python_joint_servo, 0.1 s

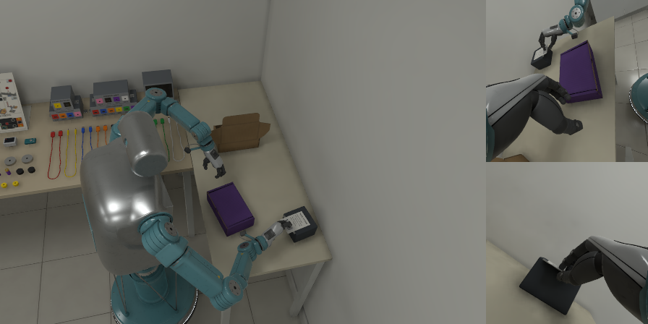R joints 47 46 -82 90 -66 -49 137, 601 -215 877, 80 20 -56, 57 0 82, 5, tips 15 37 125, 21 56 126, 5 59 125. L joints 78 53 -81 124 71 -65 14, 401 144 939, -10 14 -98, -53 83 18, 50, tips 16 -14 125, 21 -79 125, 4 -79 125. Torso joints 314. Base. Camera -21 -885 2387, 31 55 -78, 90 -42 6
right.servo_j([0.826, 0.804, -1.428, 1.565, -1.160, -0.857, 2.385])
right.gripper.move(0.005)
right.move_thumb(0.015, 0.037, 0.125)
right.move_index(0.021, 0.056, 0.126)
right.move_middle(0.005, 0.059, 0.125)
left.servo_j([1.363, 0.923, -1.421, 2.167, 1.241, -1.129, 0.247])
left.gripper.move(0.050)
left.move_thumb(0.016, -0.014, 0.125)
left.move_index(0.021, -0.079, 0.125)
left.move_middle(0.004, -0.079, 0.125)
torso.move(0.314)
base.move(0.000, 0.000, 0.000)

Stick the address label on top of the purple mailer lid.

right.servo_j([0.828, 0.801, -1.428, 1.559, -1.160, -0.854, 2.387])
right.gripper.move(0.000)
right.move_thumb(0.015, 0.043, 0.123)
right.move_index(0.021, 0.046, 0.124)
right.move_middle(0.004, 0.056, 0.125)
left.servo_j([1.363, 0.922, -1.420, 2.166, 1.242, -1.129, 0.246])
left.move_thumb(0.016, -0.015, 0.125)
left.move_middle(0.005, -0.079, 0.125)
